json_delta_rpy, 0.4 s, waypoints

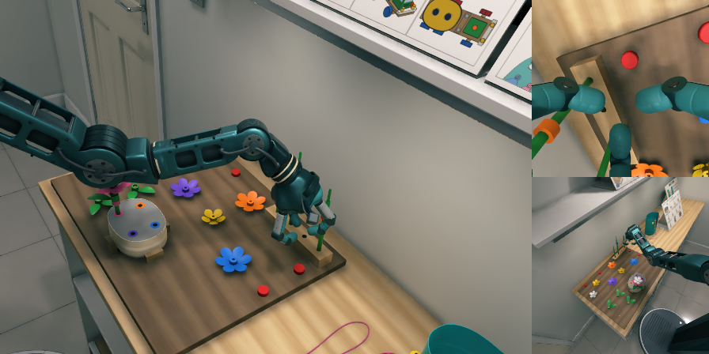R 647 -314 929, 17 -9 -98, -64 74 -18, 28, tips 0 -22 136, 19 11 136, -20 11 136. Base. Camera 119 -850 1634, 49 62 -61, 82 -58 7

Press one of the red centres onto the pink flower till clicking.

{"arm": {"position": {"x": 0.0, "y": -0.2, "z": -50.7}, "index": {"index_x": 0.2, "index_y": -0.2, "index_z": -0.1}, "middle": {"middle_x": -0.2, "middle_y": -0.2, "middle_z": -0.1}}}
